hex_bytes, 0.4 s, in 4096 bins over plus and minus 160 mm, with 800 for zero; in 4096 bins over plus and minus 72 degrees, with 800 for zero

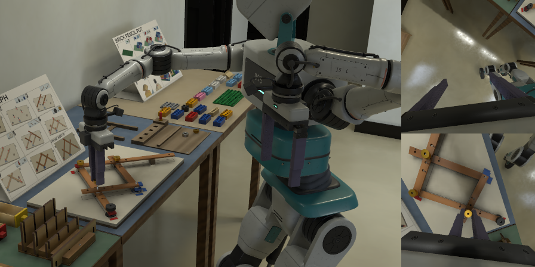R -278 867 1679, 0 100 0, 61 0 -80, 22. L 202 622 1288, 0 100 0, -35 0 94, 128. Base. Camera 942, 1 39 92, 100 -4 0

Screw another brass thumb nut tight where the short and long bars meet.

805801829800800800FFF800800800800800800000800800800
